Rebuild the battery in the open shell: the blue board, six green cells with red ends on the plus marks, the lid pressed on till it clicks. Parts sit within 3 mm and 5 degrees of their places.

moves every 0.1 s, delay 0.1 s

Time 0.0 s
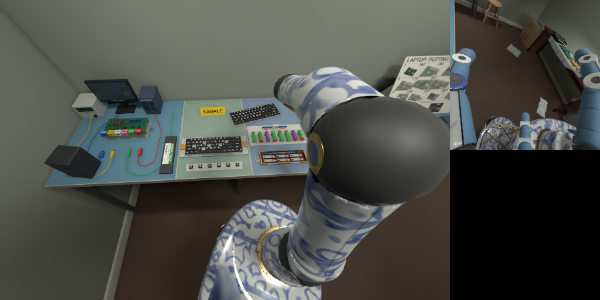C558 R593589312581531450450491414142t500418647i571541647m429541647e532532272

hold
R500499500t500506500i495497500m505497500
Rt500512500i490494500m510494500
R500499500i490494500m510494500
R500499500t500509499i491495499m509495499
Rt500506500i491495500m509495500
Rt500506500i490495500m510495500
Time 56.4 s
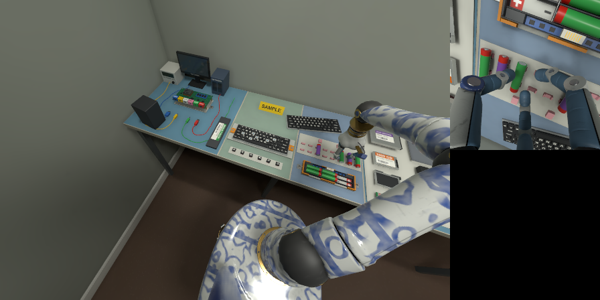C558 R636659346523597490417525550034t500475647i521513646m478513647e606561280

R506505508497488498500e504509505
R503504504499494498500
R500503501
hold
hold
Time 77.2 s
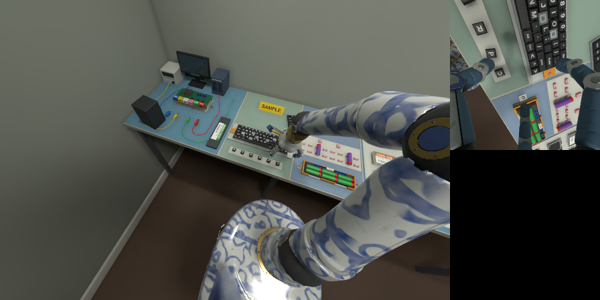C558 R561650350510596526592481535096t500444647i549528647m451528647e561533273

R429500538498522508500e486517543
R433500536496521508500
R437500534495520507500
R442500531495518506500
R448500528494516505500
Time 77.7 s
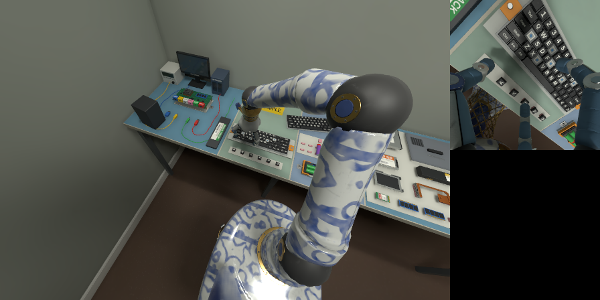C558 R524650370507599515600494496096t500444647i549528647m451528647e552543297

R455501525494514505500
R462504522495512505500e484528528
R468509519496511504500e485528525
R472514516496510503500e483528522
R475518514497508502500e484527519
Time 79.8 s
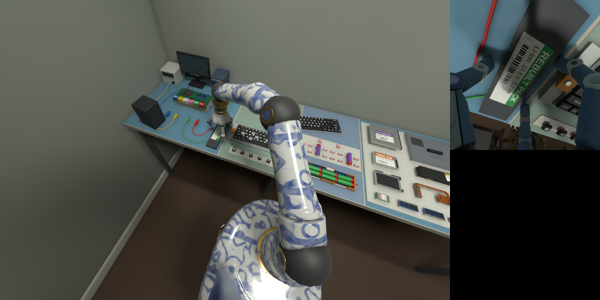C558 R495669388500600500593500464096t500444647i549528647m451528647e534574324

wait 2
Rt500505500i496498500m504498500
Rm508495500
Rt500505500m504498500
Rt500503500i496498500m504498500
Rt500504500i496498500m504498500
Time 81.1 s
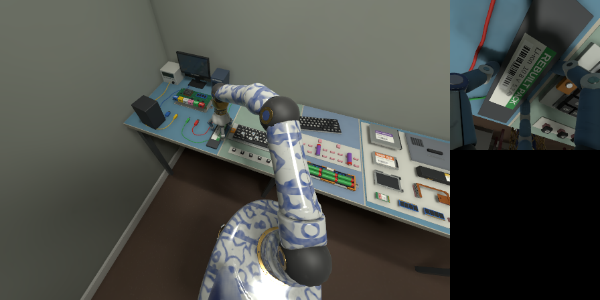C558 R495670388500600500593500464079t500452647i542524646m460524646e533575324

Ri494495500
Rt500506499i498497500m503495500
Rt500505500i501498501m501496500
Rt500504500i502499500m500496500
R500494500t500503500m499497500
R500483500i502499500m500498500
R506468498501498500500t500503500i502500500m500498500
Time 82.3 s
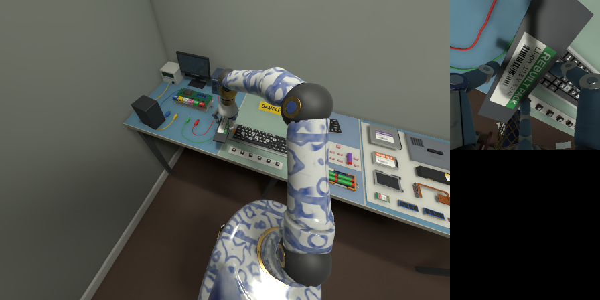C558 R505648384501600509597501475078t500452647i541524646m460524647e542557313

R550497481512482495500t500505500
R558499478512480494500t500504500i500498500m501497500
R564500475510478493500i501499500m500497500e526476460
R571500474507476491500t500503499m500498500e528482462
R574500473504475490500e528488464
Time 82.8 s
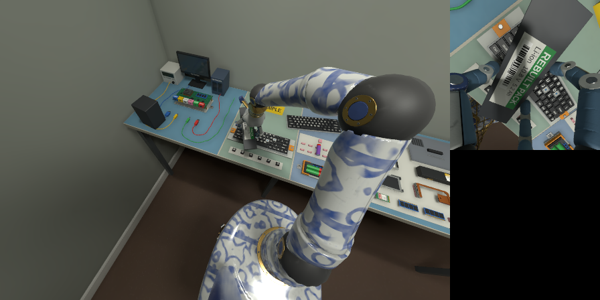C558 R534645374503595532599493511078t500452647i540524646m460524646e556539291

R577500472500474490500e532493467
R578500473497474490500t500505500i500498500m501497500e537499472
R577500474494474491500m501496500e541504475
R572500475491475492500e542510480
R568500477489477493500e540514485
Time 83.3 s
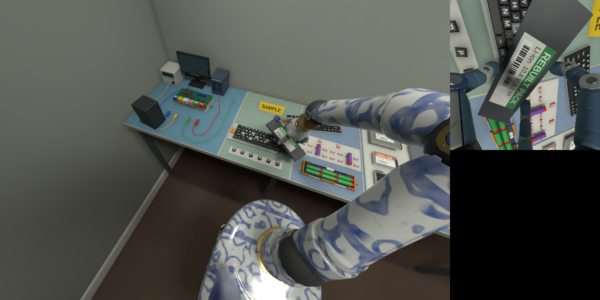C558 R575645359503594533579478557078t500452647i541524646m460524646e574537274

R560501480487480495500m501497500
R552502483486482497500t500504500i498499500m502498500
R545507486487485498500
R538514488488487499500i499499500
R531519490491489499500
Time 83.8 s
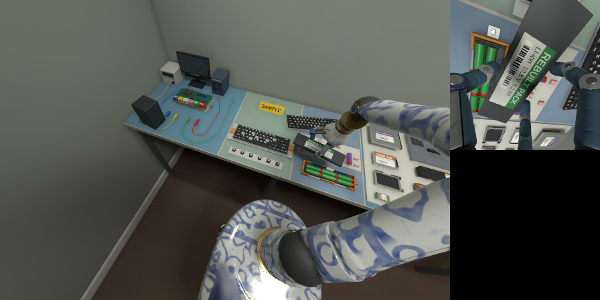C558 R606647347501599511550490586078t500452647i540524646m460524647e593546270

R526522491493491499500t500503500i501498500m501498500
R518520494496494499500i501499500e516517505
R507516498
R501509499499500500500i500498500
R499503500t500504499i498497500m503497500
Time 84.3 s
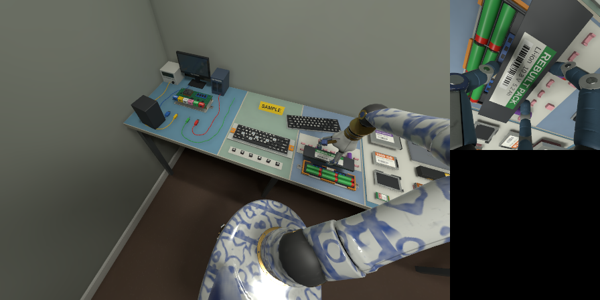C558 R618657343500600501537499593078t500452647i540524646m460524647e603555273

hold
R500500500
Ri499498500m501497500
R500500497t500503500i500499500m500498500
R501500491i501499500
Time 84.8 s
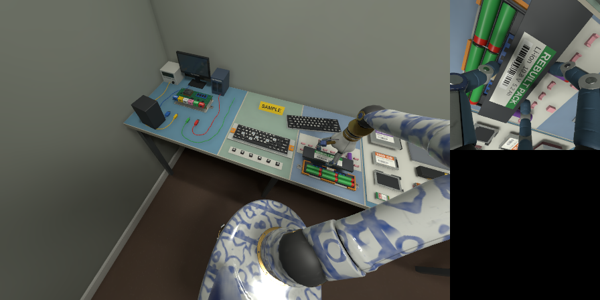C558 R618658343500600500537500593077t500452647i540524647m461524647e603556274

R501501484i501500500
R502503477500500499500i501499500
R502504475t500504500i499498500m501497500
R502505476
R501505482i498498500m502497500
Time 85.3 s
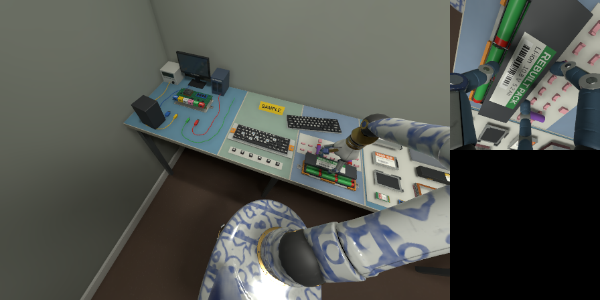C558 R619660334501600500537499593078t500452647i541524647m461524647e602552268

R501504489i499498500
R500503495
R500503498i500499500m501497500
R500504500i501499500m500498500
R500505500t500503500
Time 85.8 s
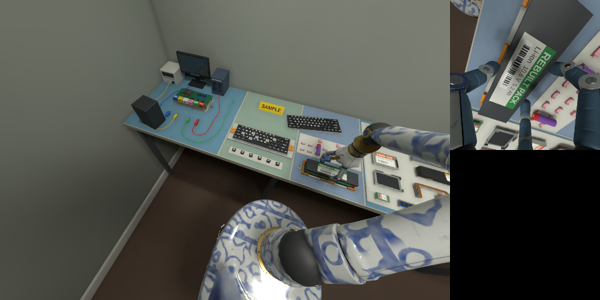C558 R619662328501600500537500593078t500452647i540524647m461524647e601551265

R500505500
R500504500
R500502501t500502500i500499500m500499500
Rt500501500i500501500m500501500
Rt500499500i501501500m499501500
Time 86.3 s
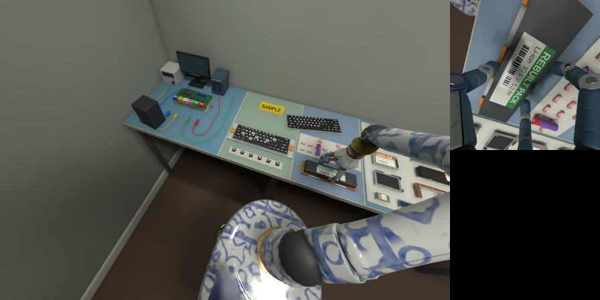C558 R619664328501600500537500593078t500451647i541524647m460524647e602552266

R500500500t500498500i502501500m498501500
Rt500498500i503501500m497501500
Rt500497500i503502500m497501500
Rt500496500i505503500m494503500
Rt500497500i504502500
Rm496501500
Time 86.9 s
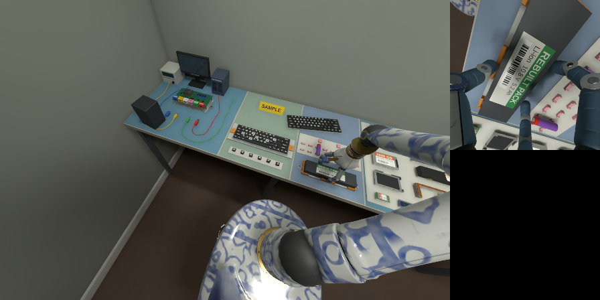C558 R619664328501600500537500593086t500447647i544526647m457526647e602552266

hold
R500497500
R500493500
R500490499
R499488497500499500500
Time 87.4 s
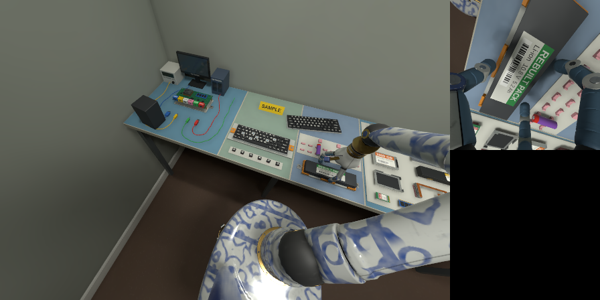C558 R619662328501600500537500593091t500446647i546527647m453527647e602551265

R496491491e496494489
R494496483
R493499480
R493500483
R495500489500500501500
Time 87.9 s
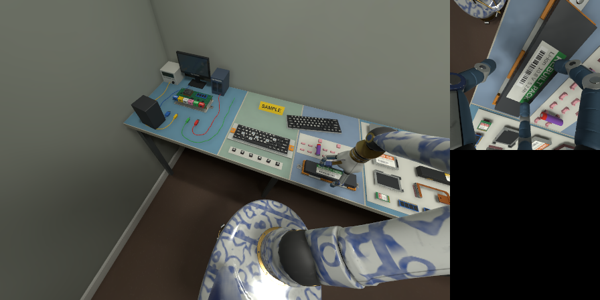C558 R616659321501600500536499593091t500446647i546527647m453527647e598547260

R498500494
hold
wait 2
R500502500
R500504500
R500506501
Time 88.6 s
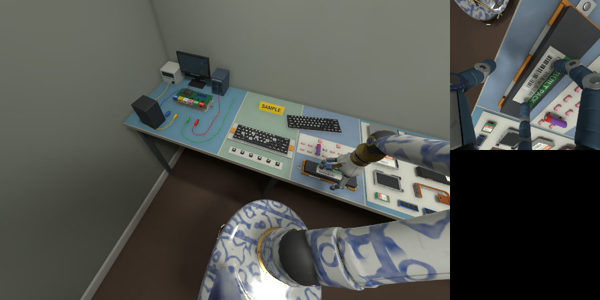C558 R616660318500600500537500593091t500446647i546527647m453527647e597546258

R500507501
R500509500
R499511499m500501500
R500514499
R500516499
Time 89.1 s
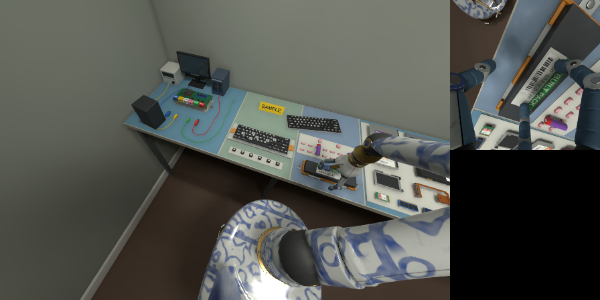C558 R616662319501600501536498593091t500446647i546527646m453526646e598547260

R500518499m500502501
R500519499
Ri500501503m501503503
hold
Ri500502504m501504504
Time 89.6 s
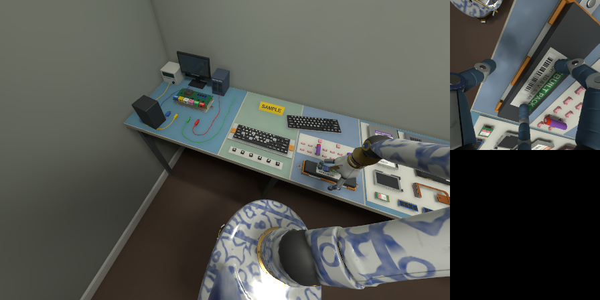C557 R616663320502600504536496593092t500446647i547526644m453525644e598547260

hold
R499517499i500502505m501504505
R499511499
R500504500m501505504
R500493501497500501500m500504503
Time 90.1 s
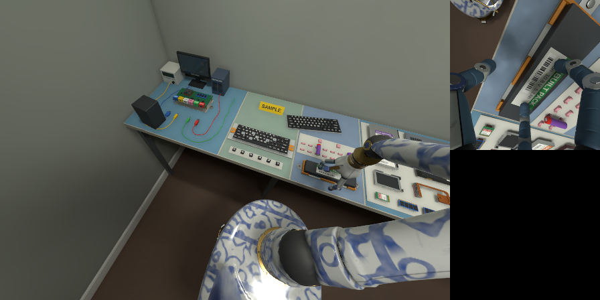C557 R616662319502600503537496593091t500446647i547527647m454527647e597546259

R501479503500500499500e490491494
R502465506505500494500i500500499m500499499e477481488
R503460509510500490500i499499498m500497498e464475486
R503464512514500487500e457475488
R504469513515500485500m499498498
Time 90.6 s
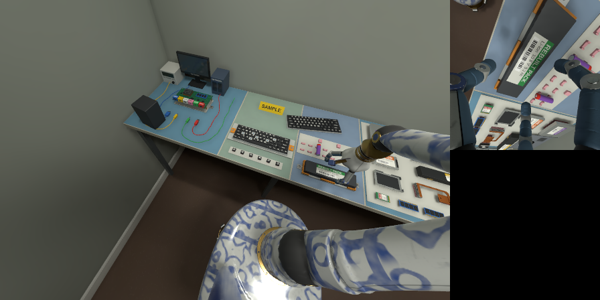C558 R617647322513598514536482592092t500446647i546528648m454528648e586538254

R504476511513500488500
R503483508510500492500
R502491504505500495500
hold
hold
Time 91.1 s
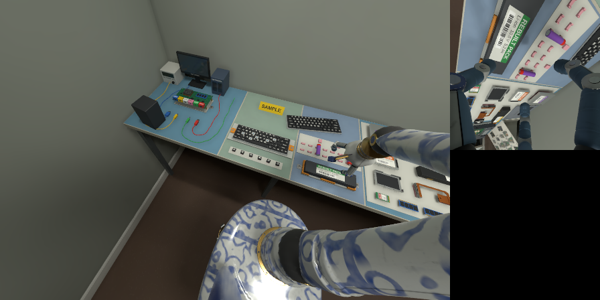C558 R619637327529591530531461587092t500446647i546527647m453527647e568531252

hold
hold
hold
hold
hold
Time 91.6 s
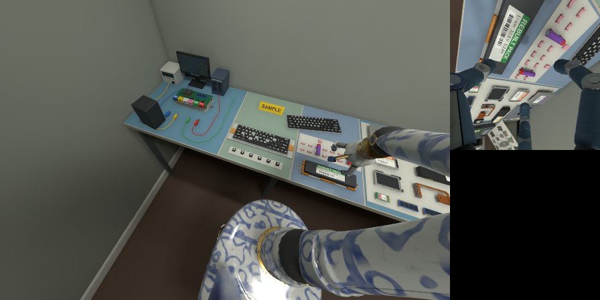C558 R619637327529591530531461587092t500446647i546527647m453527646e568531252

hold
hold
hold
hold
hold
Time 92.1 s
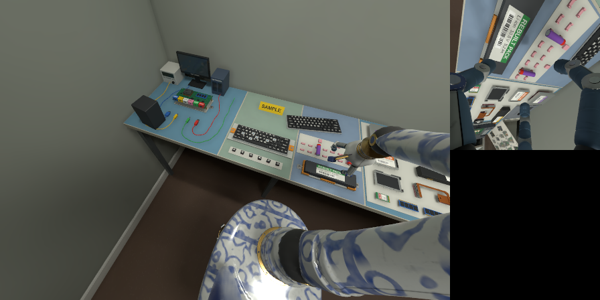C558 R619637327529591530531461587092t500446647i546527647m453527646e568531252

done
